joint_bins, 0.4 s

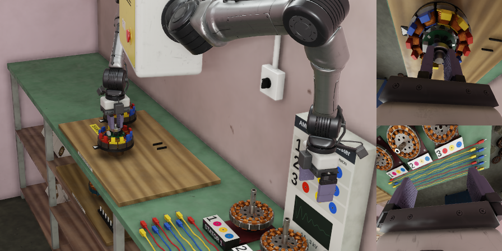R joints -43 121 -12 126 72 -30 56, 301 -446 1134, 0 0 -100, 0 -100 0, 94. L joints -7 78 -100 116 -26 -41 34, -66 420 937, 0 0 -100, 98 21 0, 22. Torso joints 620. Base. Camera -350 -1648 1893, 24 88 -42, 97 -24 4

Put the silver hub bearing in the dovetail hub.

127 128 129 128 127 128 129 255 126 140 128 143 125 123 127 59 128 128 128 128
